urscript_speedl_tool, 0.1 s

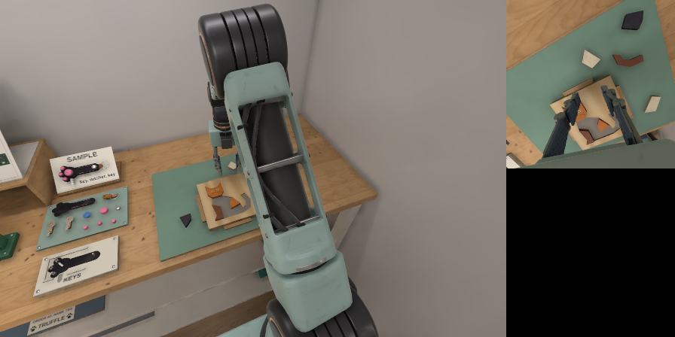R -85 577 582, 0 100 0, 99 0 16, 51. Base. Camera 654, 0 71 71, 100 0 0

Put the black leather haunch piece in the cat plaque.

speedl(in_tool([0.185, 0.164, -0.003, 0.01, -0.02, 0.63]), a=5)
rq_move(161)
set_base([0.000, 0.000, 0.00])
